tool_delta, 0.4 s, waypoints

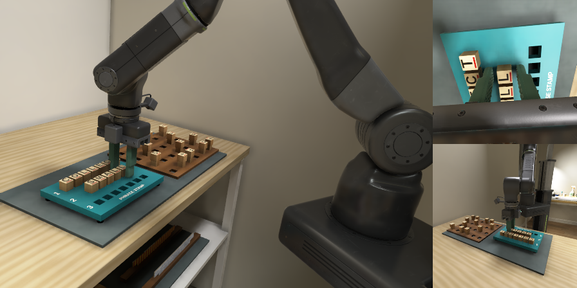R -172 357 739, 0 100 0, 91 0 -41, 33. Base. Camera 403, 5 34 94, 99 -13 0

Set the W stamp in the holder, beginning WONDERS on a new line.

R504502466500500500500 B500500500
